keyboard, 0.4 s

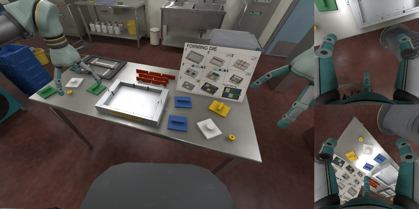R 347 257 237, 0 100 0, -100 0 3, 142, tips 0 -82 147, 71 41 147, -71 41 147. L -327 334 428, 0 100 0, 100 0 -3, 142, tips 0 82 147, 71 -41 147, -71 -41 147. Base. Head 2 48. Camera 593, 0 75 66, 100 0 0

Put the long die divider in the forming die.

R> a1 B 20 4 -6.1
